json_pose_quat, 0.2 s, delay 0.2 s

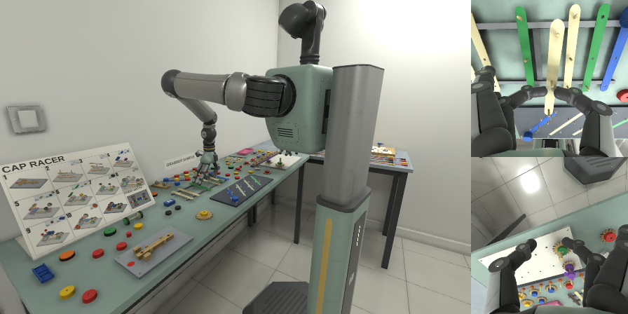R 348 -442 113, 1 0 -100, 11 99 0, 41, tips 0 -31 145, 23 102 129, 0 28 146, -23 102 129. L 510 102 51, 0 2 -100, 9 -100 -2, 9, tips 0 16 129, 23 -88 140, 0 -11 130, -23 -90 139. Base. Camera -343 751 460, 69 -67 -27, -70 -71 -1
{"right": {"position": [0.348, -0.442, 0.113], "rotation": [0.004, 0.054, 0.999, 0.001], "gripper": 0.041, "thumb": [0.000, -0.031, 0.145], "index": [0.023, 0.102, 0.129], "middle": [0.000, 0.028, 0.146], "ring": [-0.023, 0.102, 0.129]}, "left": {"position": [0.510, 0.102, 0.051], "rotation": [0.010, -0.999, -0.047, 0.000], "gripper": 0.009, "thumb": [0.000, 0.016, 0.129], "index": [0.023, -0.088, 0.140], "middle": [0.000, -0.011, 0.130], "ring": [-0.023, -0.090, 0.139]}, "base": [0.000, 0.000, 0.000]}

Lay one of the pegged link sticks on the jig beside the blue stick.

{"right": {"rotation": [0.004, 0.055, 0.998, 0.002], "gripper": 0.042, "index": [0.023, 0.103, 0.130], "middle": [0.000, 0.029, 0.147], "ring": [-0.023, 0.103, 0.130]}, "left": {"position": [0.401, 0.059, 0.067], "rotation": [0.037, -0.991, 0.132, -0.005], "gripper": 0.000, "thumb": [0.000, 0.012, 0.127], "index": [0.023, -0.084, 0.143], "middle": [0.000, -0.006, 0.128], "ring": [-0.023, -0.084, 0.142]}}
